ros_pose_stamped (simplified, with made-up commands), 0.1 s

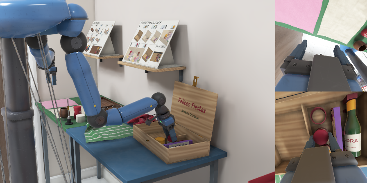R 547 -344 65, 33 -8 -94, -24 -97 0, 48. L 383 779 214, 0 0 -100, 0 -100 0, 94. Base. Camera -575 -1505 662, 60 77 -21, 79 -62 -1
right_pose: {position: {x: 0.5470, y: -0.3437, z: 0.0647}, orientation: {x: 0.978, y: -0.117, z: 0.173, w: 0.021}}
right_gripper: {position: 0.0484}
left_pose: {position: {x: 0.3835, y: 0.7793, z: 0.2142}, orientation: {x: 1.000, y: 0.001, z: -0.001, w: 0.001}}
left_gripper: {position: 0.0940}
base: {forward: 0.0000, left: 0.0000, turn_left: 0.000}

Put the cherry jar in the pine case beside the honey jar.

right_pose: {position: {x: 0.5469, y: -0.3436, z: 0.0644}, orientation: {x: 0.978, y: -0.117, z: 0.173, w: 0.021}}
right_gripper: {position: 0.0634}
left_pose: {position: {x: 0.3836, y: 0.7794, z: 0.2141}, orientation: {x: 1.000, y: 0.001, z: -0.001, w: 0.001}}
